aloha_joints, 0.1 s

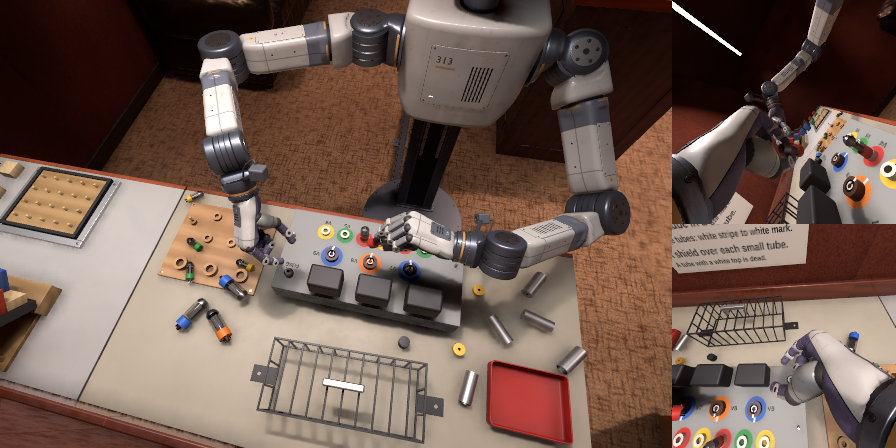R joints 87 72 -81 100 93 -58 60, 578 -302 198, -4 62 -78, 93 -26 -26, 19, tips 15 23 125, 15 71 125, 7 43 74, -10 40 66, -21 39 60. L joints 53 24 -53 94 118 -44 -77, 517 -104 201, 19 -76 -62, 31 64 -70, 8, tips 15 -29 124, 16 -60 125, 7 -45 63, -10 -42 56, -22 -42 50. Torso joints 665. Base. Camera 837 -103 854, -45 -14 -88, -23 97 -4
[0.933, 0.411, -0.922, 1.648, 2.064, -0.776, -1.349, 0.08, 0.015, -0.029, 0.124, 0.016, -0.060, 0.125, 0.007, -0.045, 0.063, -0.010, -0.042, 0.056, -0.022, -0.042, 0.050, 1.525, 1.252, -1.414, 1.753, 1.628, -1.011, 1.054, 0.19, 0.015, 0.023, 0.125, 0.015, 0.071, 0.125, 0.007, 0.043, 0.074, -0.010, 0.040, 0.066, -0.021, 0.039, 0.060, 0.665, 0.000, 0.000, 0.000]

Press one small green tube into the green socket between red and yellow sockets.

[1.071, 0.482, -1.058, 1.729, 1.916, -0.797, -1.112, 0.00, 0.016, -0.041, 0.121, 0.018, -0.050, 0.122, 0.007, -0.045, 0.063, -0.010, -0.042, 0.057, -0.022, -0.042, 0.050, 1.569, 1.208, -1.468, 1.678, 1.399, -1.213, 1.201, 0.20, 0.015, 0.023, 0.125, 0.014, 0.071, 0.125, 0.007, 0.043, 0.075, -0.010, 0.040, 0.065, -0.021, 0.039, 0.059, 0.665, 0.000, 0.000, 0.000]
